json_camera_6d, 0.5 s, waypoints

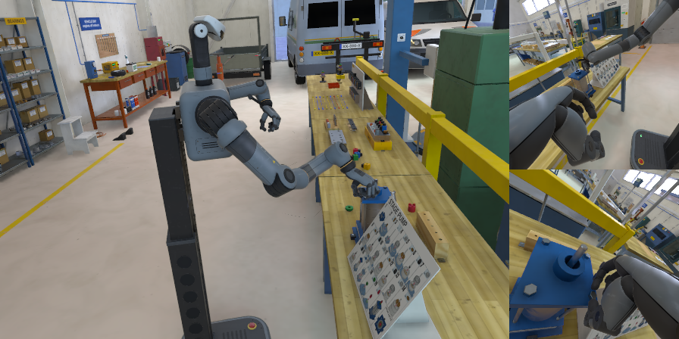R 445 117 1503, 12 93 34, 81 11 -58, 7, tips 18 29 107, 25 61 108, 6 44 74, -13 40 66. L 63 -186 1855, -22 97 5, -75 -20 63, 10, tips 18 -28 108, 26 -65 109, 6 -44 74, -13 -40 67. Base. Camera 933, -7 -92 -38
{"right": {"position": [0.445, 0.117, 1.503], "rotation": [0.579, -0.346, 0.738, 0.806, 0.105, -0.582], "gripper": 0.007, "thumb": [0.018, 0.029, 0.107], "index": [0.025, 0.061, 0.108], "middle": [0.006, 0.044, 0.074], "ring": [-0.013, 0.040, 0.066]}, "left": {"position": [0.063, -0.186, 1.855], "rotation": [-0.628, -0.101, -0.772, -0.746, -0.203, 0.634], "gripper": 0.010, "thumb": [0.018, -0.028, 0.108], "index": [0.026, -0.065, 0.109], "middle": [0.006, -0.044, 0.074], "ring": [-0.013, -0.040, 0.067]}, "base": [0.000, 0.000, 0.000]}

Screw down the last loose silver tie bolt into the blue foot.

{"right": {"position": [0.449, 0.119, 1.504], "rotation": [0.142, -0.389, 0.910, 0.980, -0.075, -0.185], "gripper": 0.000, "thumb": [0.018, 0.038, 0.105], "index": [0.024, 0.052, 0.105], "middle": [0.006, 0.044, 0.074], "ring": [-0.013, 0.040, 0.065]}, "left": {"position": [0.064, -0.186, 1.856], "rotation": [-0.628, -0.101, -0.772, -0.746, -0.204, 0.634], "gripper": 0.010, "thumb": [0.018, -0.028, 0.108], "index": [0.026, -0.065, 0.109], "middle": [0.006, -0.044, 0.074], "ring": [-0.013, -0.040, 0.066]}, "base": [0.000, 0.000, -0.001]}
